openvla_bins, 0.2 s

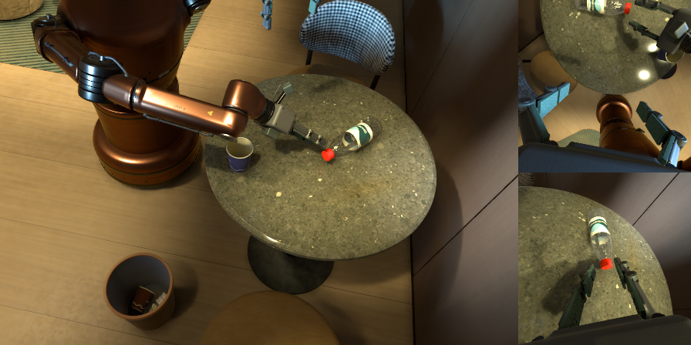R 153 -91 1092, 74 33 59, 54 23 -81, 45. L 83 -411 1050, -5 58 81, -85 41 -35, 138. Camera 1665, 5 -58 -81

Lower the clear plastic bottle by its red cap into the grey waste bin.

134 133 133 128 128 128 83 128 128 128 128 128 128 255
